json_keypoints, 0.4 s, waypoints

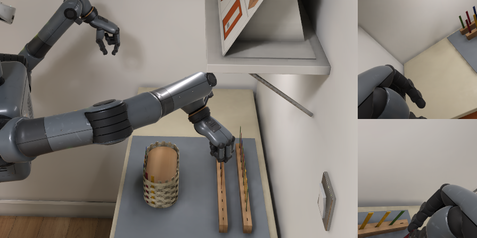R 667 -136 202, 9 -2 -100, 60 -80 7, 0, tips 16 41 123, 24 52 124, 6 44 72, -13 40 64. L 384 469 281, 0 0 -100, -100 0 0, 5, tips 17 -32 124, 25 -61 125, 6 -44 75, -13 -40 67. Base. Camera 332 -1339 1134, 14 83 -54, 99 -17 0
{"right": {"points": [655.8, -133.9, 321.3, 660.6, -128.1, 201.1, 672.6, -144.0, 202.5], "thumb": [15.7, 41.4, 122.9], "index": [23.9, 51.6, 124.3], "middle": [5.6, 43.7, 71.8], "ring": [-13.2, 40.2, 63.7]}, "left": {"points": [384.4, 469.0, 400.9, 372.0, 469.0, 280.9, 396.6, 469.0, 280.9], "thumb": [17.0, -31.5, 123.8], "index": [24.8, -61.5, 124.8], "middle": [5.6, -43.7, 75.1], "ring": [-13.1, -40.3, 66.6]}, "base": [0.0, 0.0, 0.000]}

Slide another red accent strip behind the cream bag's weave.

{"right": {"points": [577.8, -104.8, 384.2, 583.4, -103.1, 263.9, 587.3, -122.7, 265.5], "thumb": [17.7, 49.9, 120.0], "index": [22.9, 42.5, 120.5], "middle": [5.6, 43.7, 67.7], "ring": [-13.2, 40.2, 59.6]}, "left": {"points": [384.2, 469.5, 400.8, 372.1, 469.4, 280.8, 396.4, 469.4, 280.8], "thumb": [17.1, -31.7, 124.0], "index": [25.2, -61.6, 124.9], "middle": [5.6, -43.8, 75.2], "ring": [-13.2, -40.3, 66.4]}}
